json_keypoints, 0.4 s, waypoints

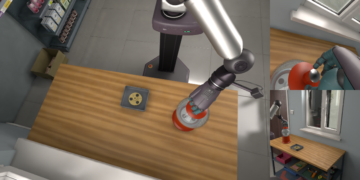R 553 177 317, -1 0 -100, 84 -54 0, 25, tips 15 19 124, 15 75 126, 6 43 72, -10 40 63, -22 40 56. Base. Camera 735 28 939, -31 -20 -93, -23 96 -14
{"arm": {"points": [553.9, 176.7, 437.1, 534.4, 188.7, 317.2, 572.0, 164.4, 317.0], "thumb": [15.1, 19.2, 124.2], "index": [15.0, 74.8, 125.6], "middle": [6.1, 43.1, 72.5], "ring": [-9.7, 40.3, 63.3], "little": [-21.8, 39.6, 55.6]}, "base": [0.0, 0.0, 0.000]}

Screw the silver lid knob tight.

{"arm": {"points": [552.5, 176.4, 437.4, 536.3, 172.8, 317.3, 569.8, 179.8, 317.5], "thumb": [15.3, 26.3, 124.2], "index": [15.1, 65.6, 125.7], "middle": [6.6, 43.6, 74.1], "ring": [-9.7, 40.2, 66.4], "little": [-20.9, 38.8, 59.2]}, "base": [-0.1, 0.0, 0.000]}
